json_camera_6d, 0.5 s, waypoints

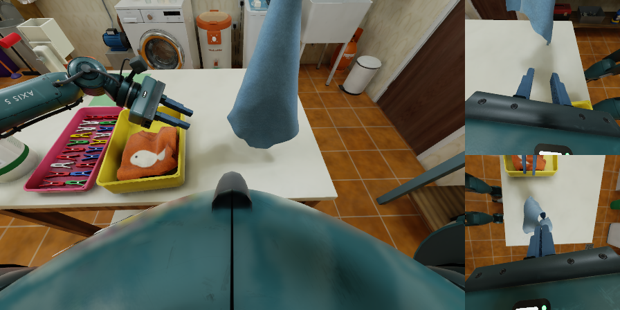R 105 -286 220, -33 41 85, -26 -90 34, 2. L -122 -96 458, 82 31 47, -10 90 -42, 31. Base. Head 0 55. Camera 1357, 0 -57 -82
{"right": {"position": [0.105, -0.286, 0.220], "rotation": [-0.907, 0.114, -0.405, -0.264, -0.903, 0.338], "gripper": 0.002}, "left": {"position": [-0.122, -0.096, 0.458], "rotation": [0.556, -0.298, -0.776, -0.100, 0.903, -0.419], "gripper": 0.031}, "base": [0.000, 0.000, 0.000], "head": [-0.002, 0.960]}

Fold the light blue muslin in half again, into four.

{"right": {"position": [0.103, -0.290, 0.221], "rotation": [-0.884, 0.167, -0.437, -0.326, -0.890, 0.318], "gripper": 0.000}, "left": {"position": [-0.125, -0.102, 0.455], "rotation": [0.533, -0.339, -0.775, -0.046, 0.903, -0.426], "gripper": 0.031}, "base": [0.000, 0.000, -0.001], "head": [-0.003, 0.959]}
